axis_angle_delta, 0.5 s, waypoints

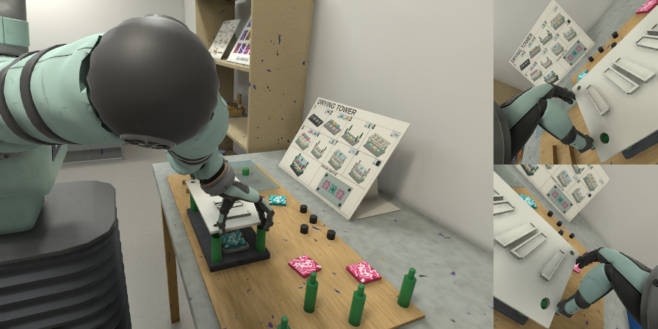R 425 -228 108, 0 0 -100, 100 -10 0, 77, tips 11 -3 103, 20 86 105, 6 86 105. L 425 34 107, 0 1 -100, -100 -9 -1, 75, tips 10 2 103, 20 -85 105, 6 -85 105. Base. Camera 228 -714 450, 35 86 -37, 93 -37 3

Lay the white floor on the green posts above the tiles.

right position: -0.1 0.5 -1.2; rotation: 0.27 0.00 0.96 1.1; gripper: 7.5; thumb: 0.6 0.0 0.0; index: 0.8 -0.4 0.1; middle: 0.0 -0.1 0.0
left position: -0.1 -0.4 -1.2; rotation: -0.25 -0.07 -0.97 0.9; thumb: 0.8 0.0 0.0; index: 0.7 0.1 0.0; middle: 0.0 0.0 0.0
base: 0.0 0.0 0.0
